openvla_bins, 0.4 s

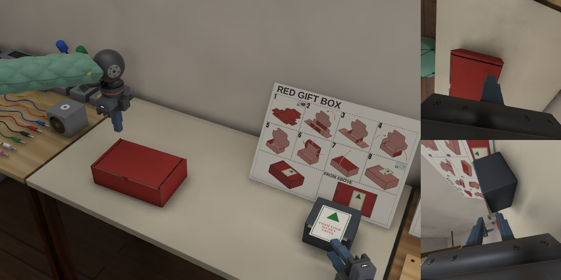R 295 262 1094, -29 -51 81, -5 86 51, 30. L -278 -38 1385, 0 80 60, 43 -55 72, 0. Base. Camera 948, -1 -80 -60

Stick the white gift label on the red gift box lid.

124 116 143 128 129 129 60 128 128 128 128 128 128 0 128 128 128
